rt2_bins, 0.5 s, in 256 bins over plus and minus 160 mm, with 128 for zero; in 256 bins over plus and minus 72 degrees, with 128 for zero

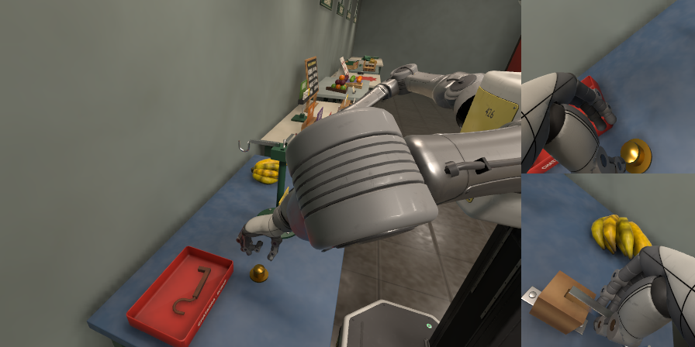R 492 -343 70, 0 0 -100, 100 -1 0, 8, tips 16 36 134, 25 61 135, 7 61 135, -10 43 70. L 561 215 89, 0 0 -100, -100 1 0, 43, tips 14 -21 134, 25 -80 136, 7 -80 135, -11 -43 71. Base. Camera 387 704 616, 30 -82 -48, -93 -36 3

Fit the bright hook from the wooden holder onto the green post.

0 128 128 151 128 128 128 255 128 131 127 128 126 127 127 127 127 128 128 124 128 128 128 128 128 128 149 128 128 128 128 128 128 128 128 128 128 128 128 128 128 128
